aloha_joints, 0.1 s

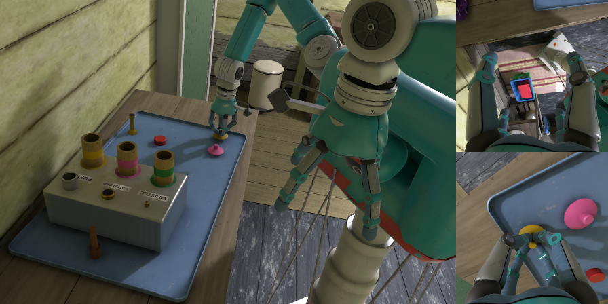R joints 39 118 -89 133 77 -38 49, 185 -511 36, 0 0 -100, 95 -31 0, 9, tips 0 -9 123, 11 0 123, 0 13 123, -11 0 123. L joints 115 58 -76 102 -58 97 -19, 391 153 383, -1 0 -100, 0 -100 0, 126, tips 0 73 123, 73 0 123, 0 -73 123, -73 0 123. Torso joints 443. Base. Camera 701 406 679, -42 -71 -57, -89 44 12
[2.008, 1.011, -1.331, 1.784, -1.013, 1.698, -0.332, 1.00, 0.000, 0.073, 0.123, 0.073, 0.000, 0.123, 0.000, -0.073, 0.123, -0.073, 0.000, 0.123, 0.686, 2.063, -1.549, 2.316, 1.342, -0.668, 0.848, 0.07, 0.000, -0.009, 0.123, 0.011, 0.000, 0.123, 0.000, 0.013, 0.123, -0.011, 0.000, 0.123, 0.443, 0.000, 0.000, 0.000]

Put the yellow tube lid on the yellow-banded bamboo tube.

[2.008, 1.011, -1.331, 1.784, -1.013, 1.698, -0.332, 1.00, 0.000, 0.073, 0.123, 0.073, 0.000, 0.123, 0.000, -0.073, 0.123, -0.073, 0.000, 0.123, 0.714, 2.076, -1.510, 2.324, 1.403, -0.718, 0.823, 0.00, 0.000, -0.002, 0.119, 0.001, 0.000, 0.118, 0.000, 0.001, 0.117, 0.002, 0.000, 0.117, 0.443, 0.000, 0.000, 0.000]
